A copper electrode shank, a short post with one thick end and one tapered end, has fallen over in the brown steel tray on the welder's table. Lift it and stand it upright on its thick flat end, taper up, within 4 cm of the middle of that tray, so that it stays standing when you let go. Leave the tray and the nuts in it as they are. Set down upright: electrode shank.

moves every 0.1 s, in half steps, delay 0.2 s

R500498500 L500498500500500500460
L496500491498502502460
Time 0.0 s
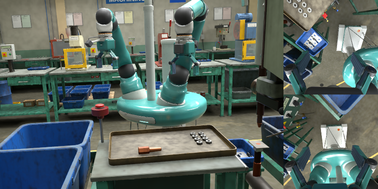C512 R460532557500600500426500567096e459477629 L542537518500600500425500567096e571470584

L488504476495508505460
L475512454493514507460
L465520431490520510467
L461526416488522512500
L460528412488522514500
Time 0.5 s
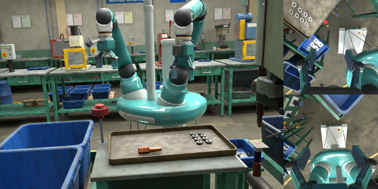C512 R460532557500600500426500567096e459477629 L539539511496600497431500572063e570471580

L460530414488520514500
L460532414488520514500
L460532414489520516500
L460534414489522516500
L461538416491522516500
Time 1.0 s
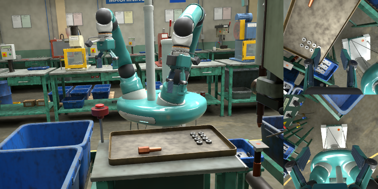C512 R460532557500600500426500567096e459477629 L528548488482598489446499584050e563477563

L461540418491520516500
L461542420491520518500
L458544422491522518500
L458548426491524520500
L455552433494526521500
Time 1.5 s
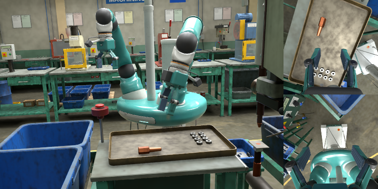C512 R460532557500600500426500567096e459477629 L517559465465593487464499593050e556490543

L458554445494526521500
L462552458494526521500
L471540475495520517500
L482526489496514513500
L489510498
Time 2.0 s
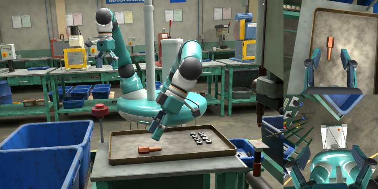C512 R460532557500600500426500567096e459477629 L507573450447584493487500599050e550514526

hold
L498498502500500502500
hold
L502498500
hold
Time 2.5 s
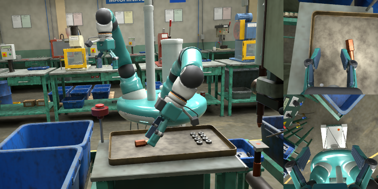C512 R460532557500600500426500567096e459477629 L504576450443582495491500600050e549521523

L499496508500498500500
L498496521500494500500
L493494538500490500500
L489494553500488498500
L486500557500486498500
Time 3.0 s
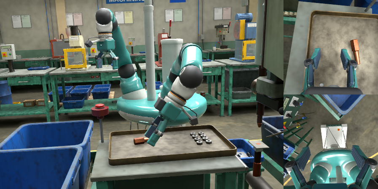C512 R460532557500600500426500567096e459477629 L504576452443582493488500599050e550517525

L484508556500486500500
L481520540502490500500
L477530520
L480532504500498500500
L488526500500500500460
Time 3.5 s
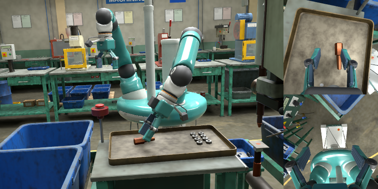C512 R460532557500600500426500567096e459477629 L499579465444582487478500597050e553501534

L491526497500500500460
L495518497500500500460
hold
L502504500500500498460
L502504500500500498490
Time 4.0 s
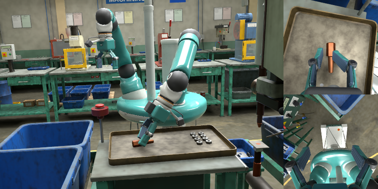C512 R460532557500600500426500567096e459477629 L497583465444582487477500597031e551502533

L500506500502502500490
L498506500502502500490
L496512501502502500490
R500498498 L496512501502500500490
L496514503502500500490
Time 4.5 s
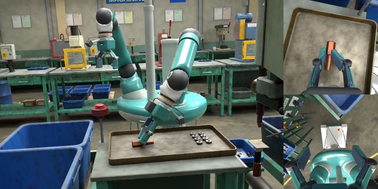C512 R460532557500600500426500567096e459477629 L497582464444582486477501597022e551502533

L496516503504502499490
L496516503504502499490
L496518503504502499490
L494520503504502499492
L493522505504502499493
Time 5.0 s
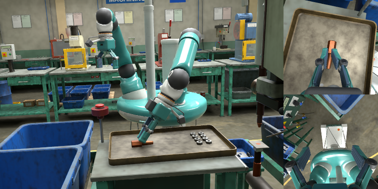C512 R460532557500600500426500567096e459477629 L498581464444582486477501597012e551502533

L493522505504500499495
L491524506
hold
L493520505504502499540
L499510504504504499540
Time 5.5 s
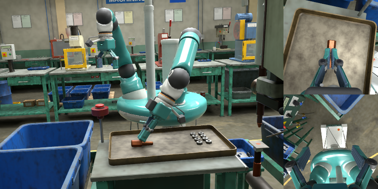C512 R460532557500600500426500567096e459477629 L498580464444582485476501597000e552502533

L503498506504506499540
L504488501502514500540
L503480495502520500535
L497488496502518500500
L496500499502510498500
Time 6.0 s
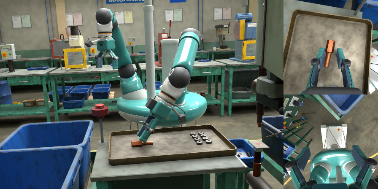C512 R460532557500600500426500567096e459478629 L498579465443582491483499599036e552502533

L496504501500504500500
L498500500500502500500
hold
hold
hold
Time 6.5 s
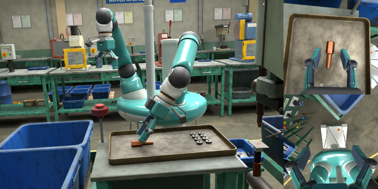C512 R460532557500600500426500567096e459477629 L497579464444583496490499600050e550505531

hold
hold
hold
L502496500
L502494502
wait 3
L504490499
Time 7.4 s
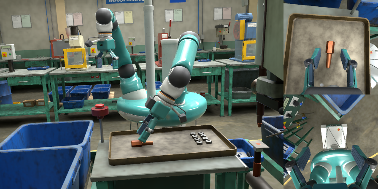C512 R460532557500600500426500567096e459477629 L497578464444583496490499600050e550505531

L508482501498502500500
L508476499498506502500
L506478497498510502500
L502492498498510502500
L498504498
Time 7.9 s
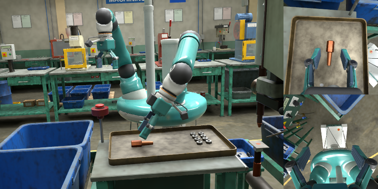C512 R460532557500600500426500567096e459477629 L498575464443582497493499600050e551504532

L498504498500502500500
L500500500
hold
hold
L498502500
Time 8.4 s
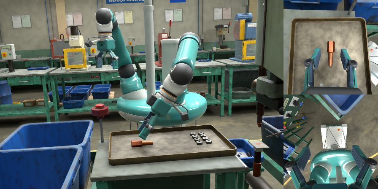C512 R460532557500600500426500567096e459477629 L498576463443582498497500600050e550506530

L494510503
L488520502
L484524501
L484524501
L488520500
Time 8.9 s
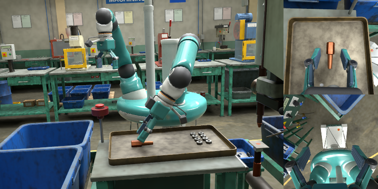C512 R460532557500600500426500567096e459477629 L496579464442582498497500600050e550507530

L492514501
L494506501
hold
hold
L502498502500500500460
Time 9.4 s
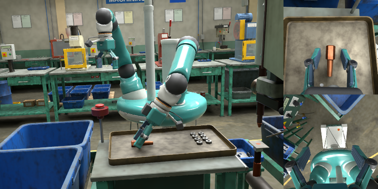C512 R460532557500600500426500567096e459477629 L494583464442582498497500600050e548510528

L502498502500500500460
L500498500500500500460
L500498500500500500460
L500498502500500500468
hold
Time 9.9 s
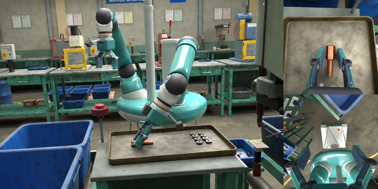C512 R460532557500600500426500567096e459477629 L494584463442582498497500600025e548510528

hold
hold
L514484500499502496500
L529472501499506492500
L540466499499510482500
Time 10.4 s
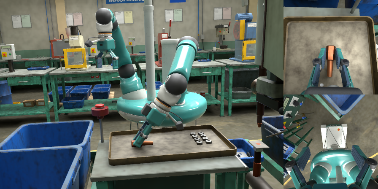C512 R460532557500600500426500567096e459477629 L494584464443582499497500600023e548510528

L544468498499516472500
L542474499498518468500
L542478499498518466500
L540480499496518466500
L538482499494520467500
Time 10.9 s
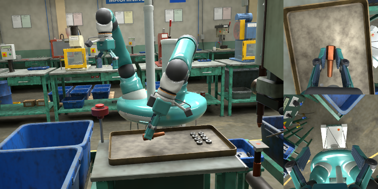C512 R460532557500600500426500567096e459477629 L503577463459591503508501600023e547508529

L535486502494520465500
L531488501494518465500
L527490501492518467500
L523492502490520467500
L519492503488520468500
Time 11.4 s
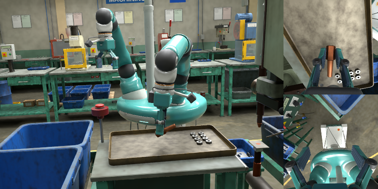C512 R460532557500600500426500567096e459477629 L514573463493600502527500596023e542509529

L513494504486518468500
L509496503487518470500
L507496503485520470500
L505498505485518470500
L501500506483518471500
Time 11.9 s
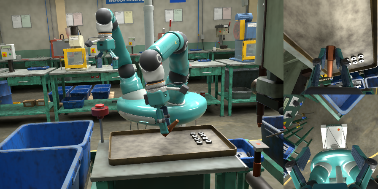C512 R460532557500600500426500567096e459477629 L518573463521597490543500590023e537504532

L499502504483518471500
L499502504483520471500
L497502507481520473500
L495504507479518473500
L495506507477518474500
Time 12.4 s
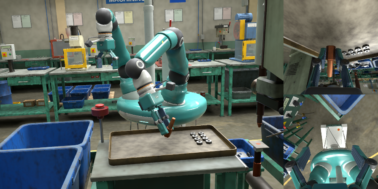C512 R460532557500600500426500567096e459477629 L518574464543585469559499581023e533500536

L495508507477518476500
L497510507478518478500
L497510507480516479500
L499506506485512484500
L499504504490508490500
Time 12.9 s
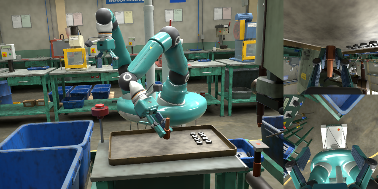C512 R460532557500600500426500567096e459477629 L516577466553565446572500570023e530499538

L498500502495504495500
L500498502
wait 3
L502502502
L502508502498500500500
L502514502
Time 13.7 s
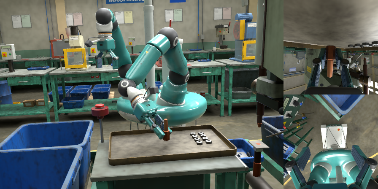C512 R460532557500600500426500567096e459477629 L516578466554558439575499566023e528500538

L500514502
L500512502
L500508502
L502504502
L502502502
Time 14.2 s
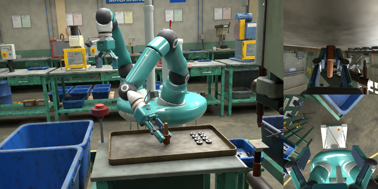C512 R460532557500600500426500567096e459477629 L516582466554557439575500566023e527502537

hold
hold
L500500500500500500527
hold
hold
hold
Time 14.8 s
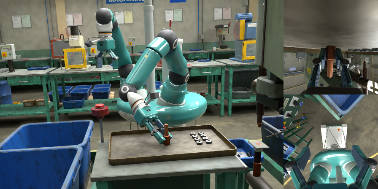C512 R460532557500600500426500567096e459477629 L516583467554557438575500566023e527502537

hold
hold
L497492507
L492482514
L483466521
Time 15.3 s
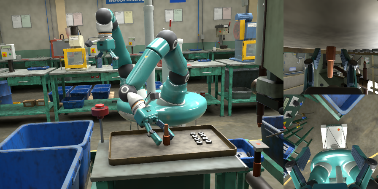C512 R460532557500600500426500567096e459477629 L516583466554557438575500566050e527502536

L477448529
L475432531
L475428529
L478428526
L483428521
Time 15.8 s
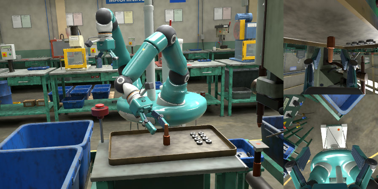C512 R460532557500600500426500567096e459477629 L511573472554557438575501566050e526496542

L489438516
L492458512
L495476505
hold
hold
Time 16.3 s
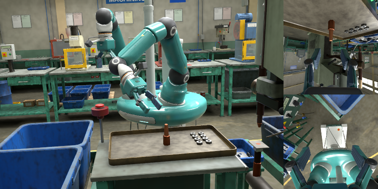C512 R460532557500600500426500567096e459477629 L507557477554557438575500566050e528489548

L502498502
hold
hold
hold
hold
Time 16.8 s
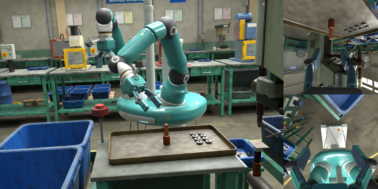C512 R460532557500600500426500567096e459477629 L507556477554557438575500566050e528488549

hold
hold
hold
hold
hold
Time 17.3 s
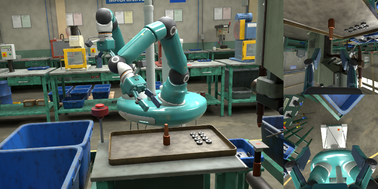C512 R460532557500600500426500567096e459477629 L507556477554557438575500566050e528488549

done
